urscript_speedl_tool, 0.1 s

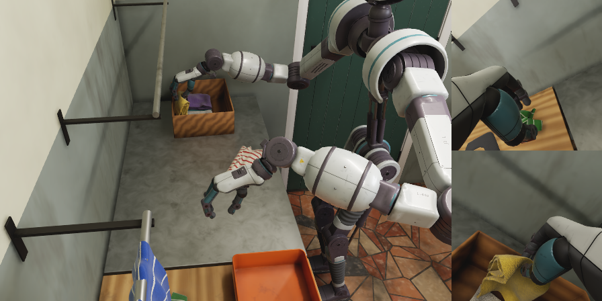R -232 957 1710, -27 96 -2, -96 -27 -9, 7, tips 20 50 152, 30 76 154, 6 77 154. L -18 825 808, -24 97 -7, 93 25 26, 42, tips 21 -27 153, 30 -89 155, 6 -90 154. Base. Camera 1913, 0 60 80, 100 1 0

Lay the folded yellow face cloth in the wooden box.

speedl(in_tool([-0.006, -0.061, -0.023, 0.00, 0.00, 0.00]), a=5) # right
rq_move(255) # right
set_thumb([0.000, 0.000, 0.000]) # right
set_index([0.000, 0.000, 0.000]) # right
set_middle([0.000, 0.000, 0.000]) # right
speedl(in_tool([0.000, 0.000, 0.000, 0.00, 0.00, 0.00]), a=5) # left
rq_move(164) # left
set_thumb([0.000, 0.000, 0.000]) # left
set_index([0.000, 0.000, 0.000]) # left
set_middle([0.000, 0.000, 0.000]) # left
set_base([0.000, 0.000, 0.00])
